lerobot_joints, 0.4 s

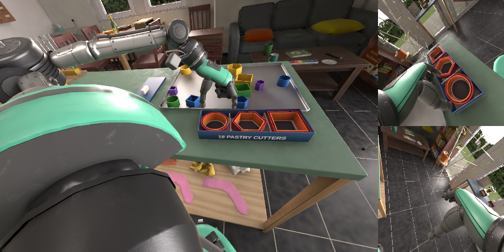R joints 133 56 -70 96 -90 107 -141, 461 -259 366, -1 0 -100, 100 0 -1, 96, tips 15 -12 123, 21 106 124, 4 106 125, -13 107 122, -28 104 102. L joints 69 114 -55 128 126 -57 -38, 361 338 82, -1 -1 -100, -67 75 -1, 56, tips 15 2 124, 15 -95 125, 7 -43 73, -10 -41 64, -22 -39 59. Torso joints 208. Base. Head 57 40. Camera 118 71 354, 30 64 -70, 83 -54 -14
{"right_j1.pos": 132.8, "right_j2.pos": 56.5, "right_j3.pos": -69.9, "right_j4.pos": 96.2, "right_j5.pos": -90.2, "right_j6.pos": 107.4, "right_j7.pos": -140.8, "right_grip.pos": 100, "right_thumb_x.pos": 14.9, "right_thumb_y.pos": -12.0, "right_thumb_z.pos": 123.1, "right_index_x.pos": 21.1, "right_index_y.pos": 105.7, "right_index_z.pos": 124.2, "right_middle_x.pos": 3.9, "right_middle_y.pos": 106.3, "right_middle_z.pos": 125.3, "right_ring_x.pos": -12.5, "right_ring_y.pos": 106.7, "right_ring_z.pos": 121.6, "right_little_x.pos": -28.1, "right_little_y.pos": 104.4, "right_little_z.pos": 102.2, "left_j1.pos": 68.7, "left_j2.pos": 114.4, "left_j3.pos": -55.0, "left_j4.pos": 127.9, "left_j5.pos": 126.5, "left_j6.pos": -56.9, "left_j7.pos": -38.2, "left_grip.pos": 58, "left_thumb_x.pos": 15.4, "left_thumb_y.pos": 1.6, "left_thumb_z.pos": 124.5, "left_index_x.pos": 14.9, "left_index_y.pos": -94.6, "left_index_z.pos": 125.3, "left_middle_x.pos": 6.6, "left_middle_y.pos": -43.2, "left_middle_z.pos": 73.3, "left_ring_x.pos": -9.8, "left_ring_y.pos": -40.8, "left_ring_z.pos": 64.3, "left_little_x.pos": -21.6, "left_little_y.pos": -39.3, "left_little_z.pos": 58.9, "t1.pos": 208.3, "forward.pos": 0.0, "left.pos": 0.0, "turn_left.pos": 0.0, "pan.pos": 57.0, "tilt.pos": 39.9}

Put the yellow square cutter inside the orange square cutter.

{"right_j1.pos": 132.8, "right_j2.pos": 56.5, "right_j3.pos": -69.9, "right_j4.pos": 96.2, "right_j5.pos": -90.2, "right_j6.pos": 107.4, "right_j7.pos": -140.8, "right_grip.pos": 100, "right_thumb_x.pos": 14.9, "right_thumb_y.pos": -12.0, "right_thumb_z.pos": 123.1, "right_index_x.pos": 21.1, "right_index_y.pos": 105.6, "right_index_z.pos": 124.3, "right_middle_x.pos": 3.9, "right_middle_y.pos": 106.3, "right_middle_z.pos": 125.3, "right_ring_x.pos": -12.6, "right_ring_y.pos": 106.7, "right_ring_z.pos": 121.6, "right_little_x.pos": -28.2, "right_little_y.pos": 104.3, "right_little_z.pos": 102.2, "left_j1.pos": 62.2, "left_j2.pos": 109.0, "left_j3.pos": -48.0, "left_j4.pos": 122.6, "left_j5.pos": 114.4, "left_j6.pos": -53.4, "left_j7.pos": -17.4, "left_grip.pos": 49, "left_thumb_x.pos": 14.5, "left_thumb_y.pos": -3.3, "left_thumb_z.pos": 124.5, "left_index_x.pos": 14.9, "left_index_y.pos": -89.9, "left_index_z.pos": 125.3, "left_middle_x.pos": 6.6, "left_middle_y.pos": -43.1, "left_middle_z.pos": 73.4, "left_ring_x.pos": -9.8, "left_ring_y.pos": -39.5, "left_ring_z.pos": 66.1, "left_little_x.pos": -20.9, "left_little_y.pos": -38.7, "left_little_z.pos": 59.4, "t1.pos": 208.3, "forward.pos": 0.1, "left.pos": 0.1, "turn_left.pos": 0.0, "pan.pos": 56.9, "tilt.pos": 39.8}
